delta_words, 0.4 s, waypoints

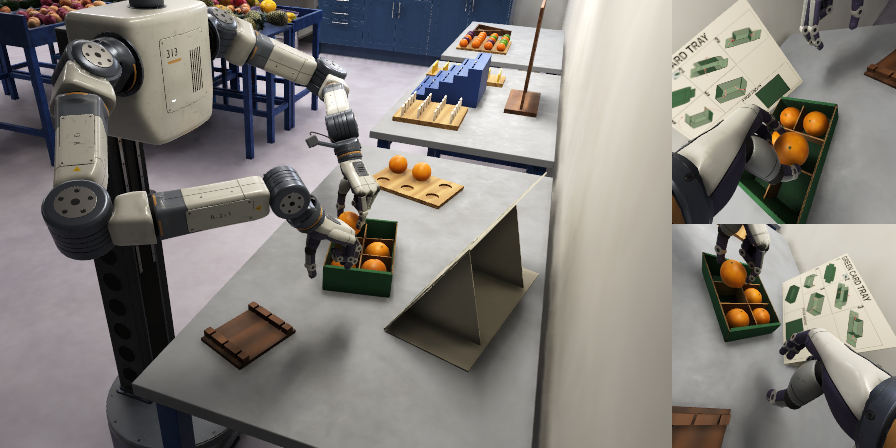R 12 622 911, 0 100 0, 85 0 53, 60, tips 15 9 124, 23 84 125, 6 84 125, -10 41 66, -22 39 60. L 60 652 1159, -13 99 -10, -63 -1 78, 35, tips 15 -11 125, 15 -78 125, 6 -45 63, -10 -42 56, -22 -42 51. Base. Camera 1624, 2 50 87, 100 -4 0

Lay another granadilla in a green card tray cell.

R right 0 close 1t500500500i500500500m500500500r500500500l501501500 L left 5 near 8 cw 1 close 15t501487499i502513498m500500500r500500500l500500500 B500500500
